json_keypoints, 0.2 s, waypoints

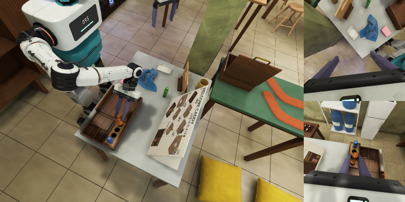R 480 -278 155, 1 -64 -76, -100 -2 0, 27. L 440 340 338, 0 0 -100, -50 -87 0, 128. Base. Camera 712 -567 935, -13 50 -86, 91 41 10
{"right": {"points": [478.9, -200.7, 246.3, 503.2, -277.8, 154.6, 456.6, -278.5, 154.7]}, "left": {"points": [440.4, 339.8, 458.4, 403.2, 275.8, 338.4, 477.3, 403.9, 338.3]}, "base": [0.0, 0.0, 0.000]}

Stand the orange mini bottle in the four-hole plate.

{"right": {"points": [478.6, -200.7, 237.3, 500.8, -277.9, 145.7, 459.0, -278.3, 145.5]}, "left": {"points": [440.2, 339.9, 458.5, 403.0, 275.9, 338.5, 477.0, 404.0, 338.4]}}
